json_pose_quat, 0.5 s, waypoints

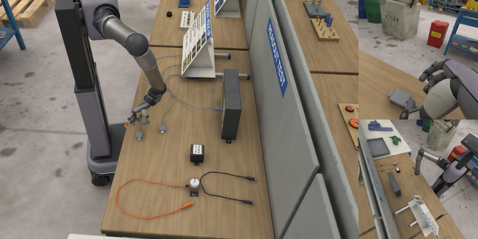R 165 -459 49, -8 -63 -77, -99 13 0, 23, tips 13 15 90, 14 65 91, 5 36 62, -8 34 56. Base. Camera 189 -1521 1135, 11 70 -71, 99 -15 0
{"arm": {"position": [0.165, -0.459, 0.049], "rotation": [0.255, 0.620, -0.707, 0.225], "gripper": 0.023, "thumb": [0.013, 0.015, 0.090], "index": [0.014, 0.065, 0.091], "middle": [0.005, 0.036, 0.062], "ring": [-0.008, 0.034, 0.056]}, "base": [0.000, 0.000, 0.000]}

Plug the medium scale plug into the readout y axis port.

{"arm": {"position": [0.164, -0.471, 0.028], "thumb": [0.013, 0.014, 0.090], "middle": [0.005, 0.037, 0.061]}}
